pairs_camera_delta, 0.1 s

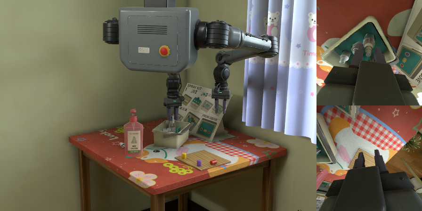R 335 30 2371, 0 97 24, 98 5 -21, 29. L 83 73 2554, -1 97 24, 92 -9 39, 32. Base. Camera 815, 0 -97 -24

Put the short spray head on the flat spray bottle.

R: position x=+0 y=+1 z=+0 | L: position x=+0 y=-17 z=-4 | base forward=+0 left=+0 turn_left=+0.0
